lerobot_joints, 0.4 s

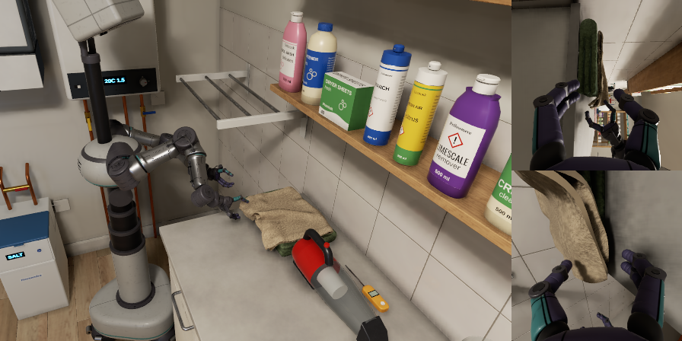R joints 116 -6 -62 116 133 -80 58, 382 -376 47, 85 -1 -53, -53 -1 -85, 54, tips 0 -33 96, 8 32 97, -8 32 97. L joints 70 -1 92 79 -18 29 83, 414 -193 55, 63 -78 -4, -6 -10 99, 36, tips 0 24 96, 8 -23 97, -8 -24 97. Torso joints 275. Camera -66 -1328 843, 40 76 -51, 90 -43 6
{"right_j1.pos": 115.7, "right_j2.pos": -5.9, "right_j3.pos": -62.3, "right_j4.pos": 115.7, "right_j5.pos": 132.8, "right_j6.pos": -80.1, "right_j7.pos": 57.9, "right_grip.pos": 64, "right_thumb_x.pos": 0.0, "right_thumb_y.pos": -33.1, "right_thumb_z.pos": 95.8, "right_index_x.pos": 7.6, "right_index_y.pos": 32.0, "right_index_z.pos": 96.7, "right_middle_x.pos": -7.6, "right_middle_y.pos": 31.8, "right_middle_z.pos": 96.9, "left_j1.pos": 70.0, "left_j2.pos": -1.2, "left_j3.pos": 92.0, "left_j4.pos": 79.4, "left_j5.pos": -17.9, "left_j6.pos": 29.4, "left_j7.pos": 82.5, "left_grip.pos": 44, "left_thumb_x.pos": 0.0, "left_thumb_y.pos": 24.2, "left_thumb_z.pos": 96.0, "left_index_x.pos": 7.6, "left_index_y.pos": -23.5, "left_index_z.pos": 96.6, "left_middle_x.pos": -7.6, "left_middle_y.pos": -23.5, "left_middle_z.pos": 96.6, "t1.pos": 275.2}

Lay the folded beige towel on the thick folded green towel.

{"right_j1.pos": 114.3, "right_j2.pos": -7.6, "right_j3.pos": -60.3, "right_j4.pos": 109.7, "right_j5.pos": 134.8, "right_j6.pos": -74.7, "right_j7.pos": 62.3, "right_grip.pos": 65, "right_thumb_x.pos": 0.0, "right_thumb_y.pos": -32.7, "right_thumb_z.pos": 95.7, "right_index_x.pos": 7.6, "right_index_y.pos": 32.1, "right_index_z.pos": 96.7, "right_middle_x.pos": -7.6, "right_middle_y.pos": 32.2, "right_middle_z.pos": 96.8, "left_j1.pos": 70.0, "left_j2.pos": -1.2, "left_j3.pos": 92.0, "left_j4.pos": 79.3, "left_j5.pos": -18.0, "left_j6.pos": 29.4, "left_j7.pos": 82.5, "left_grip.pos": 43, "left_thumb_x.pos": 0.0, "left_thumb_y.pos": 24.5, "left_thumb_z.pos": 96.2, "left_index_x.pos": 7.6, "left_index_y.pos": -23.4, "left_index_z.pos": 96.6, "left_middle_x.pos": -7.6, "left_middle_y.pos": -24.2, "left_middle_z.pos": 96.4, "t1.pos": 275.1}
